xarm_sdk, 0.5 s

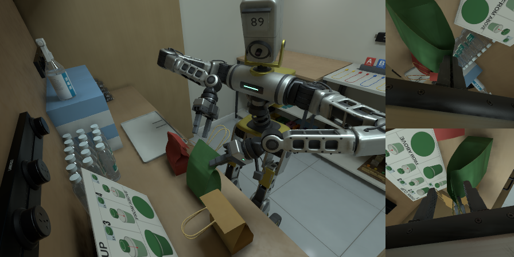R 418 -9 1119, 69 30 -66, -71 9 -70, 50. L 472 111 1075, 54 -66 -52, 63 -9 77, 2. Base. Camera 818 458 1574, -50 -65 -57, -74 66 -9
right.set_servo_cartesian([418.2, -9.4, 1118.7, -133.4, 15.8, -81.2])
right.set_gripper_position(383)
left.set_servo_cartesian([472.2, 110.9, 1075.4, 124.2, 21.7, 53.5])
left.set_gripper_position(16)
base.move(0.0, 0.0, 0.0)

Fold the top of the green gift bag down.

right.set_servo_cartesian([469.1, -20.8, 1135.7, -154.4, 15.1, -89.2])
left.set_servo_cartesian([472.6, 110.9, 1074.8, 124.3, 21.6, 53.5])
left.set_gripper_position(0)
